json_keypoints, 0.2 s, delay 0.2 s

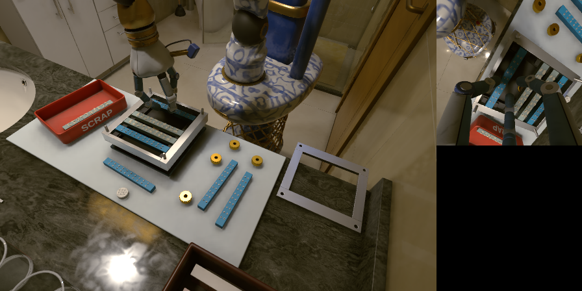R 447 39 92, -4 19 -98, 97 25 0, 31, tips 0 -25 147, 20 11 146, -19 12 146. Camera 722 414 481, -51 -39 -77, -65 76 4
{"arm": {"points": [452.7, 16.0, 209.5, 422.5, 32.3, 91.7, 472.4, 44.9, 91.9], "thumb": [0.0, -25.4, 146.5], "index": [20.2, 11.0, 145.9], "middle": [-19.3, 12.1, 146.5]}}

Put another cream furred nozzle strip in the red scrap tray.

{"arm": {"points": [460.6, 25.9, 212.5, 436.8, 37.3, 92.9, 484.6, 48.6, 94.5], "thumb": [0.0, -22.6, 146.5], "index": [20.4, 11.2, 145.9], "middle": [-18.1, 10.8, 146.8]}}
